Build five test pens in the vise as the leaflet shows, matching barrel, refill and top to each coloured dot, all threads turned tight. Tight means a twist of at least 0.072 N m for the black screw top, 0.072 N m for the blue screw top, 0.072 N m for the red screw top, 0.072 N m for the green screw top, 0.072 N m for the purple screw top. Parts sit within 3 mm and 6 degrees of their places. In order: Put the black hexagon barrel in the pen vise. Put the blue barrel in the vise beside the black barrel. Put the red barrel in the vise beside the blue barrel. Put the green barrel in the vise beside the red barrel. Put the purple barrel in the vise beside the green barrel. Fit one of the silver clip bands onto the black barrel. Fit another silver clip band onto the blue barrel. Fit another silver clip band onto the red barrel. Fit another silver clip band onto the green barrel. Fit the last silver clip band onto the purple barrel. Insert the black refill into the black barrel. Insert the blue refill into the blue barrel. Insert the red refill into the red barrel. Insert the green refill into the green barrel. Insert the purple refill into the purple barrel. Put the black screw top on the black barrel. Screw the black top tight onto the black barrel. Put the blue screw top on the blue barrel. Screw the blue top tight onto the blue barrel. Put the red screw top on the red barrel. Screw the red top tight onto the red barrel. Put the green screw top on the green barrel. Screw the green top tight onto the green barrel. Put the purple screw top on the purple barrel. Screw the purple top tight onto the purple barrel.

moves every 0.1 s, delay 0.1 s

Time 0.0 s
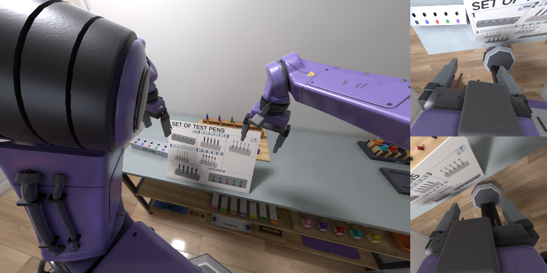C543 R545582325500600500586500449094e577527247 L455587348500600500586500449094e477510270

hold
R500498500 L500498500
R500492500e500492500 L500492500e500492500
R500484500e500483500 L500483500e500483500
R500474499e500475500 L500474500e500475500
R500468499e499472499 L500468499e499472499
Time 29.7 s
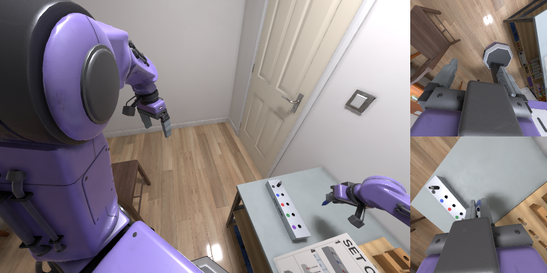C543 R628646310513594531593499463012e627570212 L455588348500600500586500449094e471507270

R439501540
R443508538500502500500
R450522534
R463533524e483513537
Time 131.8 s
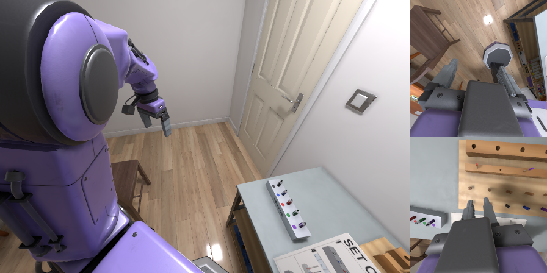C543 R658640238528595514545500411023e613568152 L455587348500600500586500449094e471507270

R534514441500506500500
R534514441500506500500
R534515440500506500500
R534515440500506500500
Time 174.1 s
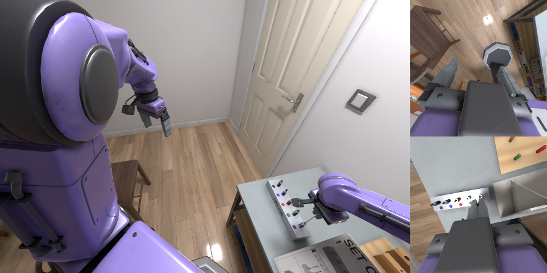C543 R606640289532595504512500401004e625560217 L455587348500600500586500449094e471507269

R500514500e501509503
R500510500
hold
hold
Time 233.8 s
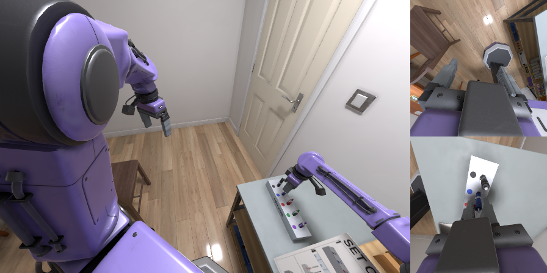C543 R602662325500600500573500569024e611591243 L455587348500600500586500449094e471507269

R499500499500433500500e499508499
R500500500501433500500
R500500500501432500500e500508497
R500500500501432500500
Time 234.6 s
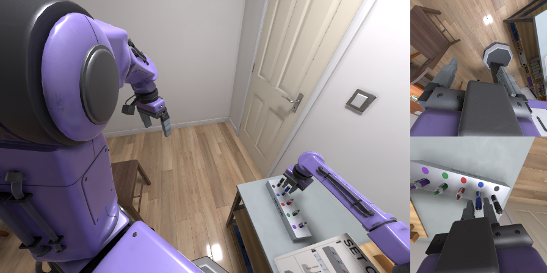C543 R602662325500600500432500573024e610596242 L455587348500600500586500449094e471507269

R500500500500433500500e498508498
R500500500500445500500
R500500499500465500500
hold
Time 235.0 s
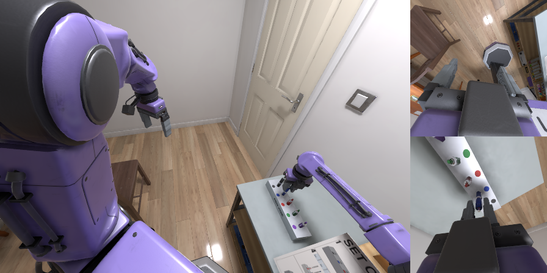C543 R602662325500600500401500511024e610598242 L455587348500600500586500449094e471507269

R500500500
hold
hold
R500500500500500500494
hold
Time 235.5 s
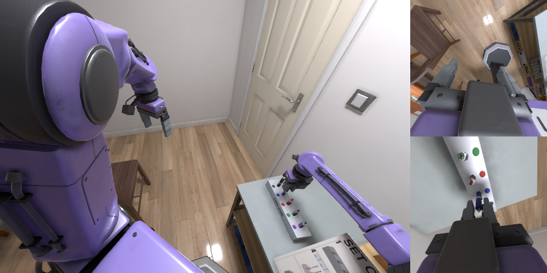C543 R602662325500600500400500503024e610598242 L455587348500600500586500449094e471507269

R500500500500500500494
hold
R500500500500500500495
hold
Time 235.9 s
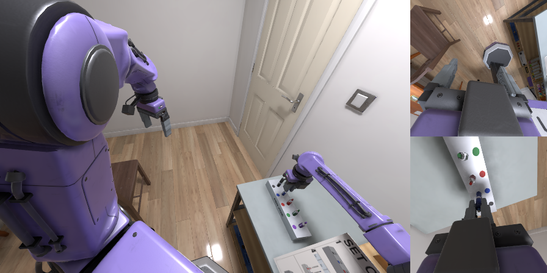C543 R602662325500600500400500503014e610598242 L455587348500600500586500449094e471507269

R500500500500504500495
R500500500500522500500
R500500500500543500500e501497499
R500500499500559500500
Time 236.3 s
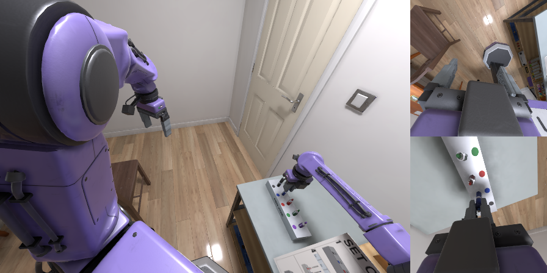C543 R602662325500600500401500515014e610597242 L455587348500600500586500449094e471507269

R500500499500565500500e502496499
R500500500500567500500
R500500500500567500500e501495501
R500500500500568500500
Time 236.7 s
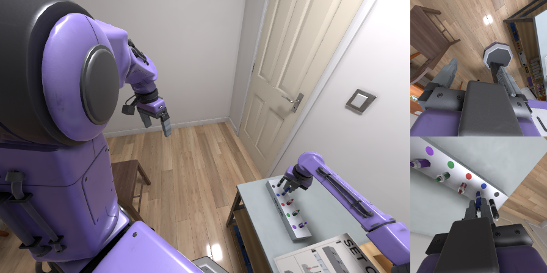C543 R602662325500600500437500578014e610595242 L455587348500600500586500449094e471507269

R500500500500567500500e501495501
R500500500500568500500
R500500500500567500500e501495501
R500500500500567500500
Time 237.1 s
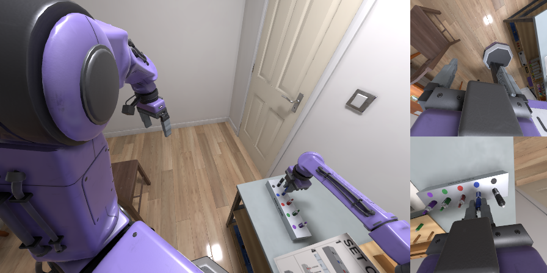C543 R602662325500600500510500599014e611593243 L455587348500600500586500449094e471507270

R500500500500567500500e501494501
R500500500500567500500
R500500500500568500500e500496503
R500500500500568500500
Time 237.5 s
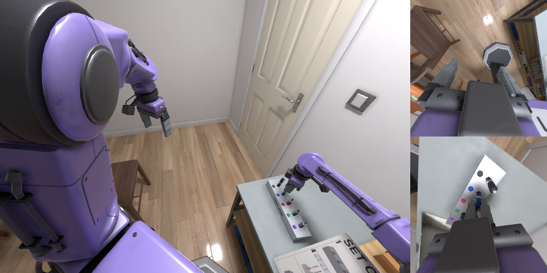C543 R602662325500600500577500564014e611590243 L455587348500600500586500449094e471507269

R500500501500568500500
R500500501500567500500e500493501
R500500501500567500500
R500500500500567500500e500495502
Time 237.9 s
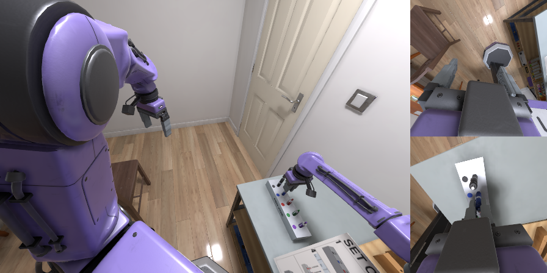C543 R602662325500600500600500491014e611588244 L455587348500600500586500449094e471507270

R500500500500567500500
R500500500500567500500e500493502
R500500500500567500500
R500500500500568500500e500492501
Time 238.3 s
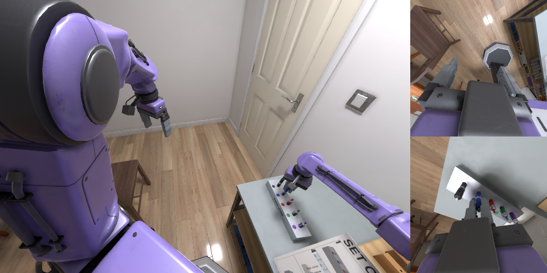C543 R602662325500600500565500424014e611586244 L455587348500600500586500449094e471507270

R500500500500568500500
R500500500500568500500e499491503
R500500500500564500500
R500500500500545500500e499494502
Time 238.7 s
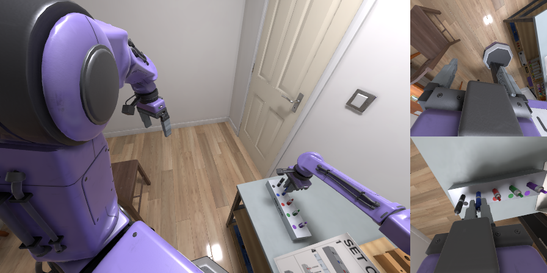C543 R602662325500600500492500400014e611582245 L455587348500600500586500449094e471507269

R500500500500524500500
hold
hold
hold
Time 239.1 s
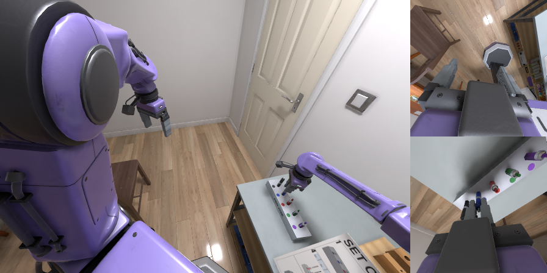C543 R602662325500600500462500407014e611581246 L455587348500600500586500449094e471507269

R500500500500500500510
hold
hold
hold
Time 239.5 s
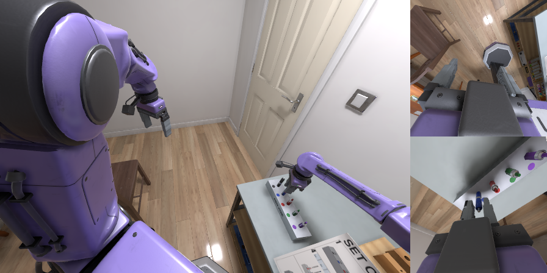C543 R602662325500600500462500407024e611581246 L455587348500600500586500449094e471507269

R500500500500496500500
R500500500500478500500e501504497
R500500500500457500500
R500500500500441500500e501510498
R500499500500435500500
